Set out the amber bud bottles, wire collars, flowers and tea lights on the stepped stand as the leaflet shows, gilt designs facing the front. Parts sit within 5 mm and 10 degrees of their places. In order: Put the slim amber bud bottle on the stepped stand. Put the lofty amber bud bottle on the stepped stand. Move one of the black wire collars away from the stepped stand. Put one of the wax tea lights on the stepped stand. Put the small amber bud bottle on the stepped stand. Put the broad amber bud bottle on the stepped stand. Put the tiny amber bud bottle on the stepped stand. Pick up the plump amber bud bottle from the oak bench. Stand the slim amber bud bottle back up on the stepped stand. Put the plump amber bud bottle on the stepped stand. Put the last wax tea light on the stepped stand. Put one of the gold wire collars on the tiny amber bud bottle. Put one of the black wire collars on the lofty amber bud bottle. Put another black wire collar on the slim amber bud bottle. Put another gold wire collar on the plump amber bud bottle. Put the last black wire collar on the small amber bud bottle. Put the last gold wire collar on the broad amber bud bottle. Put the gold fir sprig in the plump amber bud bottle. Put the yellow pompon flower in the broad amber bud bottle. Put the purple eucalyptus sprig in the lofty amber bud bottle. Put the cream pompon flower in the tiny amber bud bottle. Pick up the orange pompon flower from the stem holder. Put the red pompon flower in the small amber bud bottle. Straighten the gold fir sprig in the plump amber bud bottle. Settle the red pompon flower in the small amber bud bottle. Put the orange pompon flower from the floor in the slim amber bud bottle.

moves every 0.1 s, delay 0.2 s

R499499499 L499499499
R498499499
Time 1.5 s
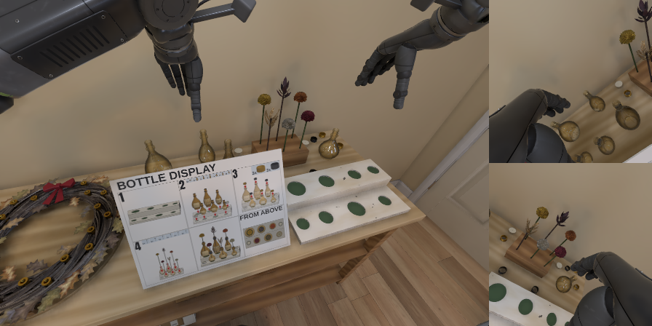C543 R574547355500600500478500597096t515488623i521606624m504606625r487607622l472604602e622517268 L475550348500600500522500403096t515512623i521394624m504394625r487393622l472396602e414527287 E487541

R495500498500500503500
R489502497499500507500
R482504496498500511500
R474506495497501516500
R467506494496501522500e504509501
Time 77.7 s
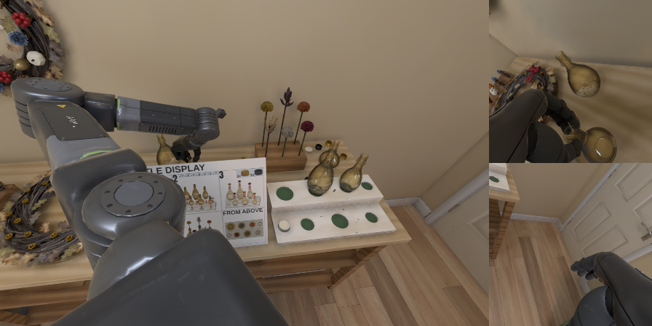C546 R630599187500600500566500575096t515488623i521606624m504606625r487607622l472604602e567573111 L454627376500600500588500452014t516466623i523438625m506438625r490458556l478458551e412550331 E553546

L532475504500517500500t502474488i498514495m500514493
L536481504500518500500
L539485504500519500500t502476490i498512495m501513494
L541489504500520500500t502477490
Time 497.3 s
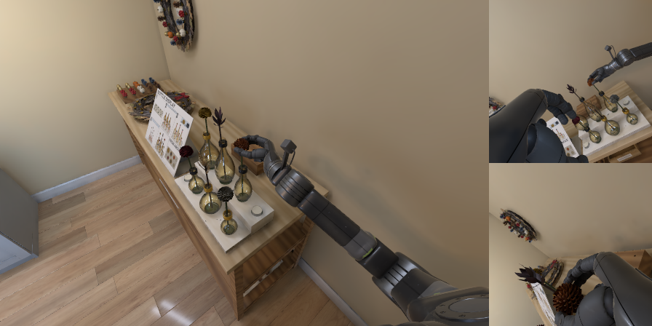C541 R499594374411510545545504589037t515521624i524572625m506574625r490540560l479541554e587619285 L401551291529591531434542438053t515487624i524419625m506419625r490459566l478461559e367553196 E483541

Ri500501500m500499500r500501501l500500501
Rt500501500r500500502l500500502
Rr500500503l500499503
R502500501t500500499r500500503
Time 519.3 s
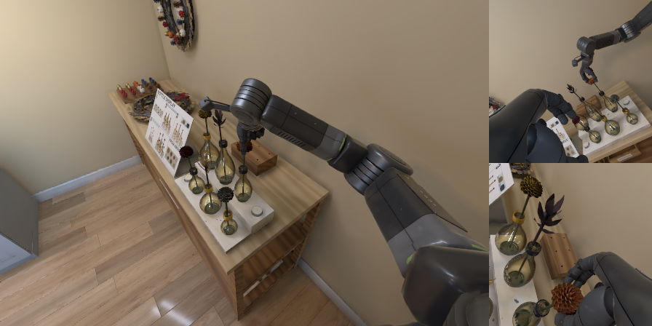C541 R501594373494600502513499599037t515520625i524573625m506572625r490541564l479539558e571575325 L401551291529591531434542438053t515487624i524419625m506419625r490459566l478461559e367553196 E483541

R497500503498500498500
R496500505498500498500
R496500505498500498500t500501500
Ri500499500
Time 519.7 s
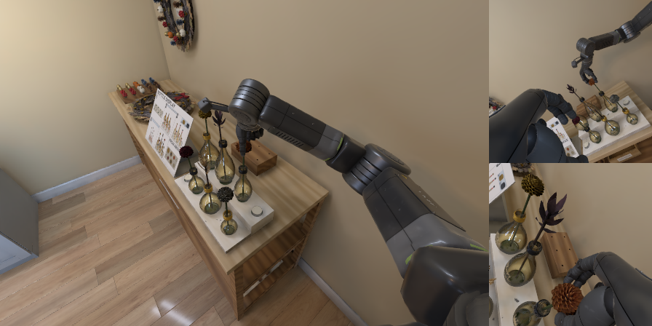C541 R501595373496600500513500599037t515520625i524573625m506572625r490541564l479539558e570575325 L401551291529591531434542438053t515487624i524419625m506419625r490459566l478461559e367553196 E483541

R501499501t500499500i500501500m500501500
Rt500499500i500502500m500502500
Rt500498500i500503500m500503500
Rt500497500i500503500m500503500
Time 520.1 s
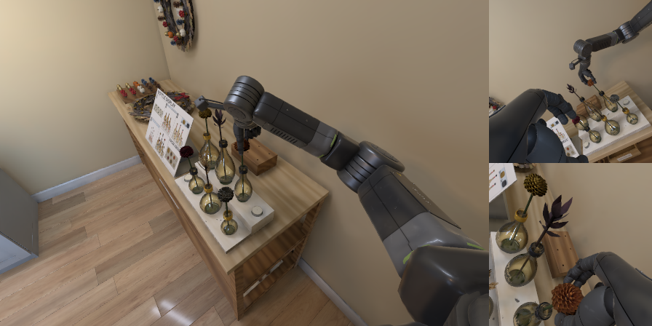C541 R499595375498600498513502599038t515520625i524574625m506572625r490541564l479539558e568574326 L401551291529591531434542438053t515487624i524419625m506419625r490459566l478461559e367553196 E483541

Rt500494500i500505500m500506500
Rt500494500i500505500m500506500r500500501l500500501
Ri500503500
hold
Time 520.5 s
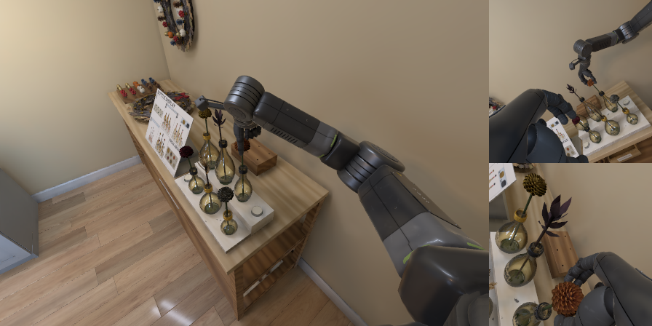C541 R499595375498600498513502599045t514516625i524578625m506576625r490541564l479539558e567574326 L401551291529591531434542438053t515487624i524419625m506419625r490459566l478461559e367553196 E483541

Rr500500501
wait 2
R501490499t501498499i500503500m500503500e500492502
R501481499
R502476499t500498500
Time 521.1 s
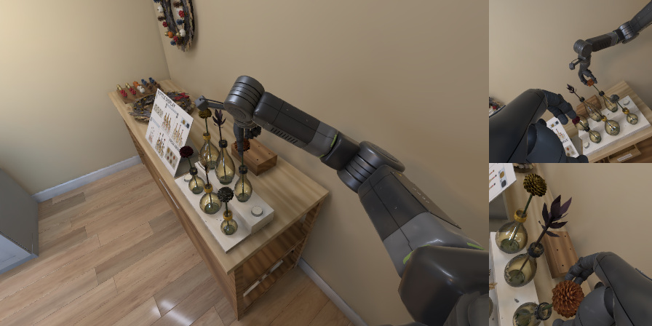C541 R499595375498600499513502599053t514512625i524581625m506580625r490541566l478539559e567574326 L401551291529591531434542438053t515487624i524419625m506419625r490459566l478461559e367553196 E483541

R502476499t500499500
R501474500
R501471499
R503465498e502469503
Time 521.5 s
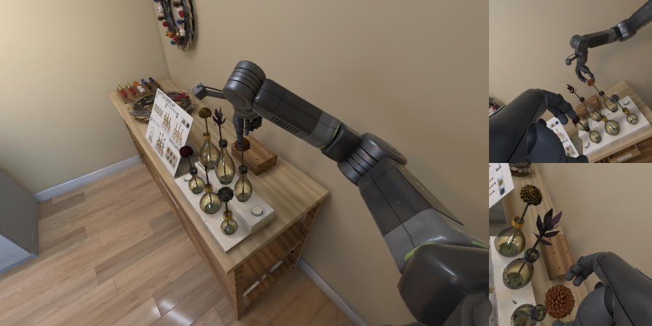C541 R500587375498600499513502599058t515510624i524583625m506583625r490541566l478539559e567569327 L401551291529591531434542438053t515487624i524419625m506419625r490459566l478461559e367553196 E483541

R508459495e509457502
R522461487e526456496
R535472477e542464489
R545481471e553468482
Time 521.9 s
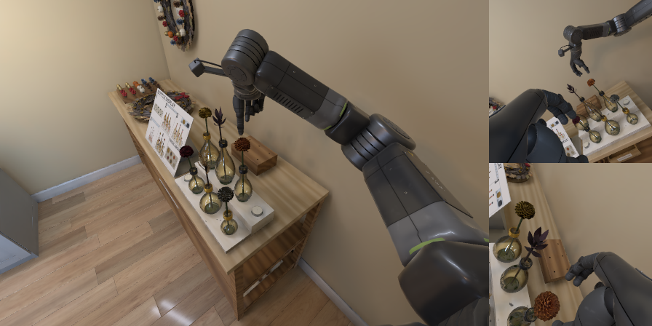C541 R500573374498600499513501599058t515510624i524583625m506583625r490541566l478539559e567557328 L401551291529591531434542438053t515487624i524419625m506419625r490459566l478461559e367553196 E483541

R549490468e554475477
R549492468e549487476
R546492469e546492474
R536494476e536494477
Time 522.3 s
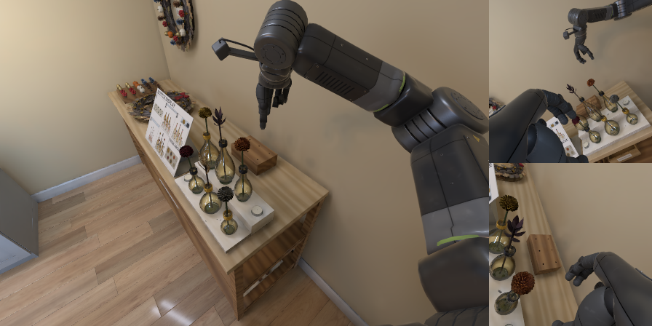C541 R516564364497600499513501599058t515510624i524583625m506583625r490541566l478539559e586544322 L401551291529591531434542438053t515487624i524419625m506419625r490459566l478461559e367553196 E483541

R526496483e525495482
R514498491
hold
hold
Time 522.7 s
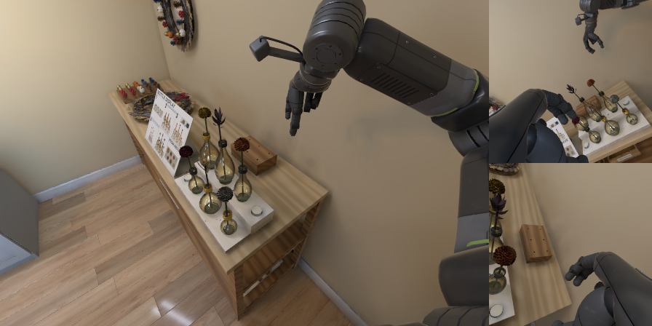C541 R531562354497600499513501599058t515510624i524583625m506583625r490541566l478539559e601542313 L400551291529591531434542438053t515487624i524419625m506419625r490459566l478461559e366553196 E483541

hold
hold
hold
hold
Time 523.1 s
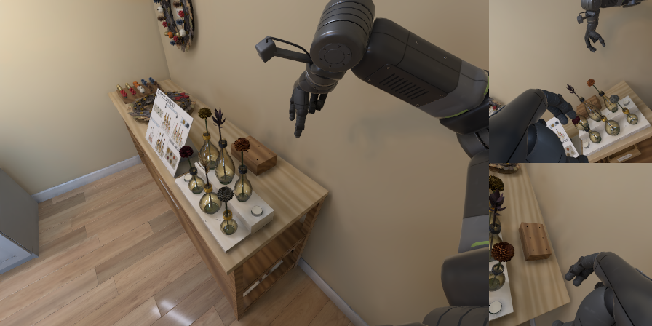C541 R532562353497600499513502599058t515510624i524583625m506583625r490541566l478539559e602542311 L401551291529591531434542438053t515487624i524419625m506419625r490459566l478461559e367553196 E483541

hold
hold
hold
hold
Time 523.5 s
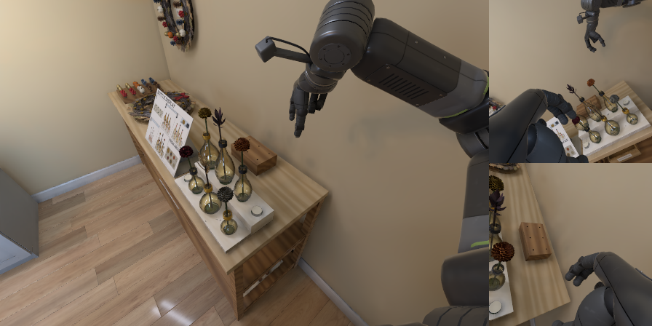C541 R532562353498600499513502599058t515510624i524583625m506583625r490541566l478539559e602542312 L401551291529591531434542438053t515487624i524419625m506419625r490459566l478461559e367553196 E483541

hold
hold
hold
hold
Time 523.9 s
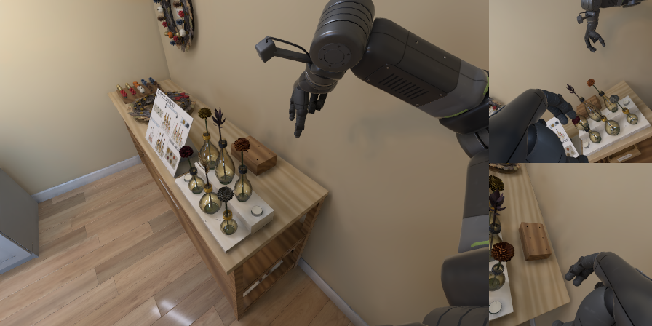C541 R532562353498600499513502599058t515510624i524583625m506583625r490541566l478539559e602542312 L401551291529591531434542438053t515487624i524419625m506419625r490459566l478461559e367553196 E483541

done
